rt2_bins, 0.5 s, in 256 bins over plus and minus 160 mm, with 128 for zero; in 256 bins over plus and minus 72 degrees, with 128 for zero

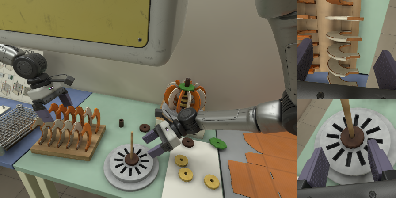R 205 -85 101, -44 73 -53, 86 52 0, 61. L 180 259 195, 0 -34 -94, -100 0 0, 94. Base. Camera -245 -170 577, 84 19 -52, 25 -97 6

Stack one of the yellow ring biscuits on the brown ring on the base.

0 168 30 117 125 126 121 77 128 128 128 128 128 128 0 128 128 128
